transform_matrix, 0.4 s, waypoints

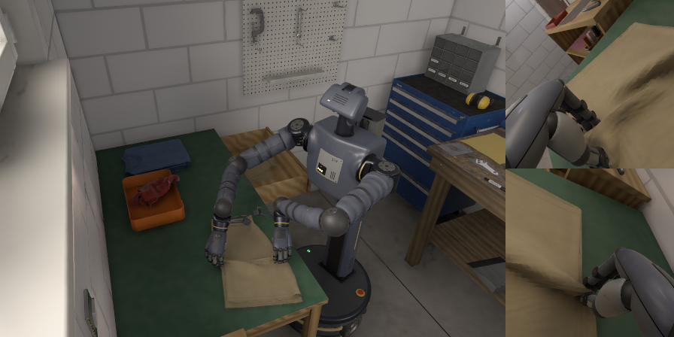R 648 -62 185, -1 0 -100, 82 58 -1, 0, tips 13 37 124, 22 51 126, 4 53 128, -12 47 121, -28 49 109. L 468 75 189, 13 14 -98, -65 -73 -19, 38, tips 14 7 124, 21 -46 124, 4 -47 125, -13 -47 121, -27 -49 109. Base. Camera 1172 766 1333, -52 -63 -58, -77 63 1
right matrix: -0.576 0.817 -0.013 0.648 0.818 0.576 -0.005 -0.062 0.004 -0.014 -1.000 0.185; gripper: 0.000; thumb: 0.013 0.037 0.124; index: 0.022 0.051 0.126; middle: 0.004 0.053 0.128; ring: -0.012 0.047 0.121; little: -0.028 0.049 0.109
left matrix: 0.747 -0.653 0.128 0.468 -0.665 -0.734 0.137 0.075 0.005 -0.188 -0.982 0.189; gripper: 0.038; thumb: 0.014 0.007 0.124; index: 0.021 -0.046 0.124; middle: 0.004 -0.047 0.125; ring: -0.013 -0.047 0.121; little: -0.027 -0.049 0.109
base: 0.000 0.000 0.000

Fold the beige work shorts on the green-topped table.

right matrix: -0.575 0.818 -0.019 0.649 0.818 0.575 -0.009 -0.064 0.004 -0.021 -1.000 0.181; thumb: 0.019 0.069 0.108; index: 0.018 0.030 0.116; middle: 0.005 0.038 0.120; ring: -0.013 0.047 0.121; little: -0.028 0.050 0.109
left matrix: 0.751 -0.645 0.141 0.470 -0.660 -0.732 0.167 0.079 -0.004 -0.218 -0.976 0.180; gripper: 0.000; thumb: 0.017 -0.032 0.125; index: 0.019 -0.030 0.116; middle: 0.005 -0.038 0.120
base: 0.000 0.000 0.001
